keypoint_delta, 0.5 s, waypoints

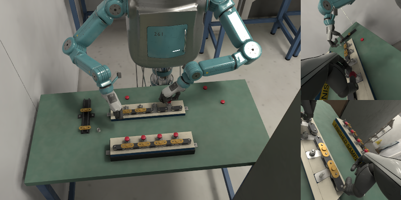R -168 1114 816, -3 100 4, 47 5 -88, 12, tips 17 28 106, 18 66 107, 7 43 74. L 86 1118 897, 0 100 0, 94 -1 34, 7, tips 17 -31 107, 18 -61 108, 6 -45 63. Base. Camera 1170, 0 78 63, 100 1 0

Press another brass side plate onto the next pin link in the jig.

R357515458502502495514499491t500500500i500500500m500500500 L500500500493500498506500503t500495497i501506497m500501501
